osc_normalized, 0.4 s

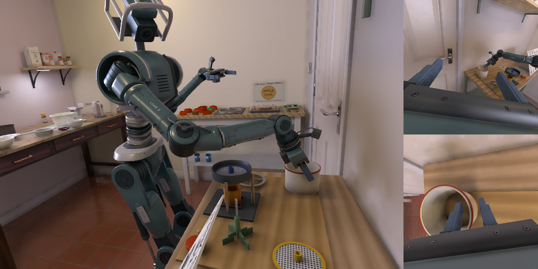R 645 -199 89, 47 13 -87, 4 -99 -13, 33. L 348 367 415, 72 -70 -7, -70 -71 -12, 110. Base. Camera 450 -964 454, -19 94 -27, 98 17 -9

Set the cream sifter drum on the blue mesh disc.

[0.001, 0.000, -0.004, 0.000, 0.000, 0.000, 0.99, 0.000, 0.000, 0.000, 0.000, 0.000, 0.000, -1.00, 0.000, 0.000, 0.000]
